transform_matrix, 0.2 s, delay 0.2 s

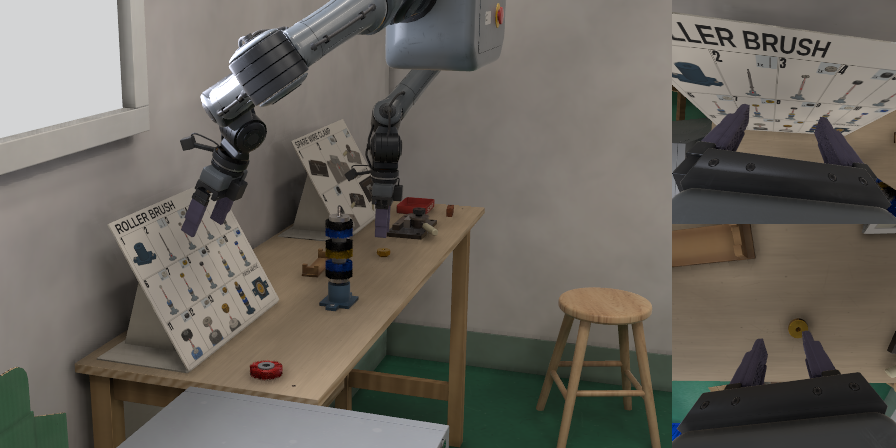R 234 -353 75, 3 2 -100, 19 -98 -2, 51. L 398 279 233, 43 -4 -90, -9 -100 0, 92. Base. Camera -468 1934 709, 33 -91 -25, -94 -34 0
right matrix: 0.982 0.185 0.027 0.234 0.185 -0.983 0.024 -0.353 0.031 -0.018 -0.999 0.075; gripper: 0.051
left matrix: 0.897 -0.089 0.433 0.398 -0.079 -0.996 -0.040 0.279 0.435 0.001 -0.900 0.233; gripper: 0.092
base: 0.000 0.000 0.000

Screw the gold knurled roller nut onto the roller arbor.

right matrix: 0.994 0.114 -0.003 0.236 0.114 -0.994 0.003 -0.375 -0.003 -0.003 -1.000 0.064
left matrix: 0.897 -0.089 0.433 0.397 -0.080 -0.996 -0.040 0.279 0.435 0.001 -0.900 0.233
